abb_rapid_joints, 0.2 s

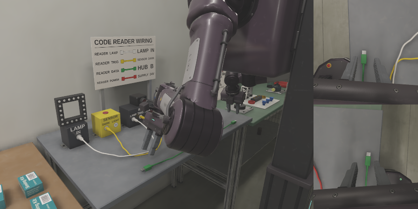R joints -38 35 -6 127 1 -89 106, 274 -336 80, 7 -40 -91, -99 -17 0, 34. L joints -24 36 -24 126 -12 -100 131, 277 255 81, 5 41 -91, 99 -12 0, 34. Torso joints 863. Base. Camera -233 684 476, 70 -64 -32, -68 -74 0
T_ROB_R: MoveAbsJ [-37.9,35.4,-6.4,127.4,0.9,-89.1,106.3], vmax, fine, tool0;
T_ROB_R: g_MoveTo 34.1;
T_ROB_L: MoveAbsJ [-24.0,35.8,-23.6,126.0,-12.0,-100.0,131.3], vmax, fine, tool0;
T_ROB_L: g_MoveTo 34.2;
Set_torso [863.3];
Set_base [0.0,0.0,0.0];

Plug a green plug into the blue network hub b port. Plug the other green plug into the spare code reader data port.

T_ROB_R: MoveAbsJ [-37.1,34.2,-6.3,125.7,2.9,-90.6,108.7], vmax, fine, tool0;
T_ROB_L: MoveAbsJ [-23.2,34.3,-24.6,124.4,-9.8,-101.7,134.7], vmax, fine, tool0;
